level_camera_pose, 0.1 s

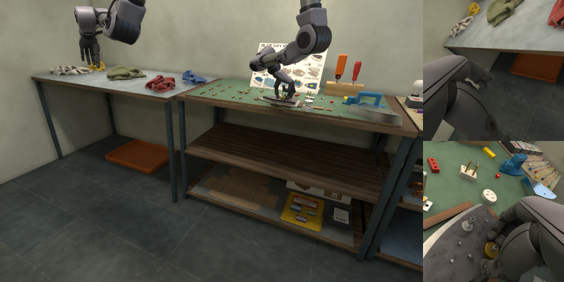R 365 308 1177, 0 100 0, 99 0 -12, 31, tips 15 24 124, 23 70 126, 5 69 125, -11 41 64, -27 37 58. L -545 156 1168, 0 100 0, 47 0 -88, 96, tips 15 12 123, 26 -105 124, 5 -106 125, -16 -106 122, -40 -102 103. Base. Camera 1141, 0 43 90, 100 -1 0
R591577544500600500599500488031t500500500i500500500m500500500r500500500l500500500 L364539542500600500547500412096t500500500i500500500m500500500r500500500l500500500 B500500500

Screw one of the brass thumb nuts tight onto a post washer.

R591577544500600501597500523031r500499502l500500501
